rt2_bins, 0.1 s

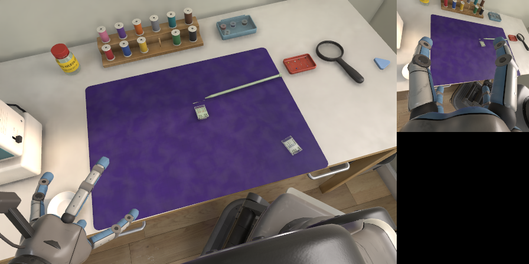R 392 111 222, 32 -74 -59, -93 -15 -32, 126, tips 0 -72 123, 72 0 123, 0 72 123, -72 0 123. Camera 184 100 617, 26 -39 -88, -87 -49 -4

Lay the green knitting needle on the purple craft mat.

0 127 123 127 130 128 121 37 128 128 128 128 128 128 128 128 128 128 128 128
